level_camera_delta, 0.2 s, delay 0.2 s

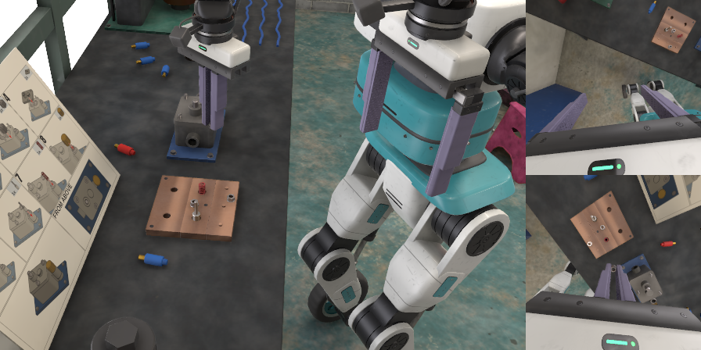R -59 593 883, 0 100 0, -74 0 67, 12. L 197 422 577, 0 100 0, -44 0 90, 128. Base. Camera 727, 4 63 78, 100 -6 0

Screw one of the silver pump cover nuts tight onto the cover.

R492493591501468500488 L500500500500500500500 B500500500
